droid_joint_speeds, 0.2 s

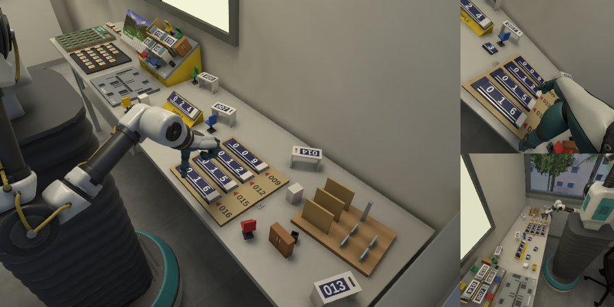R joints -19 22 130 19 -71 4, 342 -271 163, 0 0 -100, 98 18 0, 96, tips 15 -12 123, 24 106 124, 7 107 125, -10 40 66, -22 39 60. Torso joints 458. Base. Camera 27 -802 754, 46 57 -68, 77 -64 -1

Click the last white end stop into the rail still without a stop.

done
